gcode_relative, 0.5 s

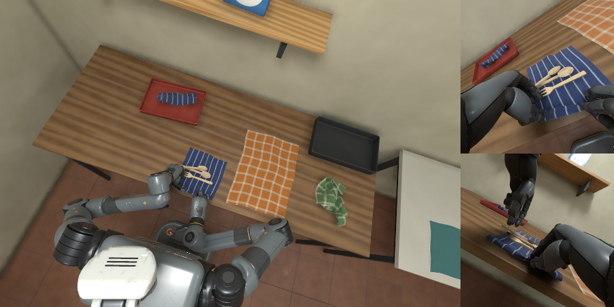R 355 -16 33, 52 22 -83, 84 3 53, 0, tips 15 38 125, 24 50 125, 6 50 125, -14 42 56. L 395 80 74, -17 -13 -98, -98 -8 18, 22, tips 17 -28 124, 25 -66 125, 6 -66 125, -13 -40 66. Base. Camera 201 -104 1146, 35 0 -94, 30 -95 11

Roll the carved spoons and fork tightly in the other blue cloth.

T2 G91 G1 X34.2 Y-2.9 Z-1.2 A3.3 B-3.9 C5.1 S21.9
